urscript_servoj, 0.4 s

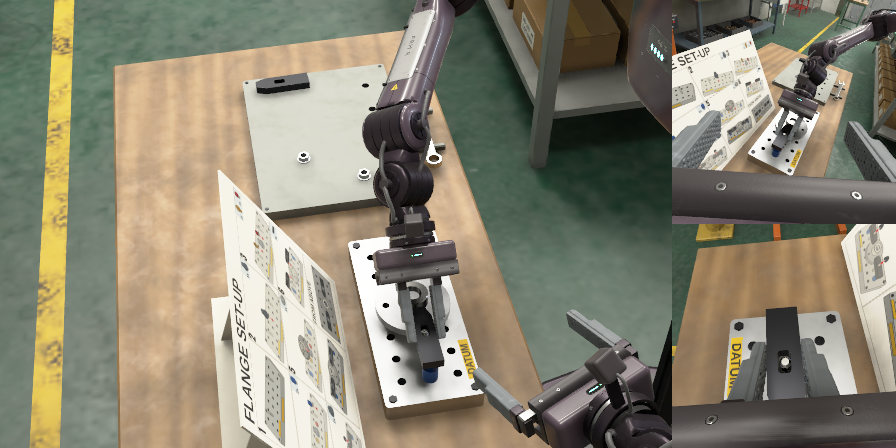R joints 47 42 -76 95 -34 1 -135, 479 9 66, 17 75 -64, 97 -23 0, 29. L joints 44 75 -37 90 -66 58 -140, 492 272 340, 11 -95 -28, -98 -15 13, 110. Torso joints 844. Base. Camera 901 826 1208, -24 -66 -71, -93 38 -4
servoj([0.8161, 0.7328, -1.3311, 1.6519, -0.5931, 0.0113, -2.3504]) # right
rq_move(187) # right
servoj([0.7668, 1.3079, -0.6525, 1.5632, -1.1446, 1.0143, -2.4417]) # left
rq_move(0) # left
set_torso([0.844])
set_base([0.000, 0.000, 0.0000])

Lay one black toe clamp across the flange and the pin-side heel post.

servoj([0.7970, 0.7157, -1.3458, 1.6101, -0.5660, 0.0242, -2.3822]) # right
rq_move(254) # right
set_base([0.000, 0.000, 0.0003])
